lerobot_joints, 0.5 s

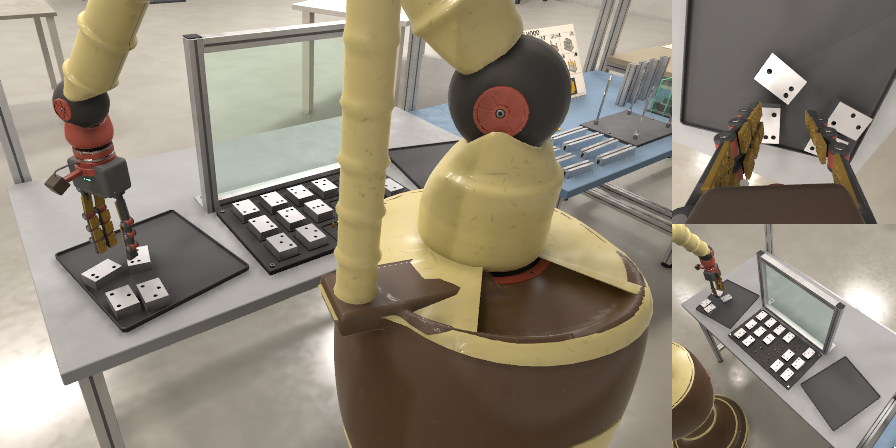R joints -49 39 34 72 -1 36 95, 452 488 79, 0 -1 -100, -70 -72 1, 52. Torso joints 359. Base. Camera -433 364 648, 80 -28 -54, -31 -95 4
{"j1.pos": -49.4, "j2.pos": 38.7, "j3.pos": 33.5, "j4.pos": 72.1, "j5.pos": -1.1, "j6.pos": 35.8, "j7.pos": 94.6, "grip.pos": 40, "t1.pos": 358.5, "forward.pos": 0.0, "left.pos": 0.0, "turn_left.pos": 0.0}

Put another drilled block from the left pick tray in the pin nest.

{"j1.pos": -51.1, "j2.pos": 43.7, "j3.pos": 31.6, "j4.pos": 67.0, "j5.pos": 0.0, "j6.pos": 37.4, "j7.pos": 100.8, "grip.pos": 40, "t1.pos": 358.5, "forward.pos": 0.0, "left.pos": 0.1, "turn_left.pos": 0.0}
